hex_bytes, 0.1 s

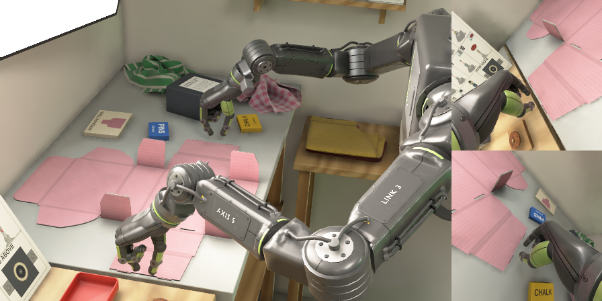R 3 825 1587, 6 100 4, -99 5 13, 6, tips 15 32 124, 15 62 125, 7 44 74, -10 40 66, -21 39 60. L -123 823 1044, 4 100 -5, 95 -6 -31, 7, tips 15 -31 125, 15 -63 126, 7 -44 75, -10 -40 66, -22 -40 59. Base. Camera 856, 1 48 87, 100 -3 0

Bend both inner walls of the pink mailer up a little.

81780884C811807850EE780080080080080080080080080080080080080080080080980184B7EF8027AAEDA800800800800800800800800800800800800800800800800800800
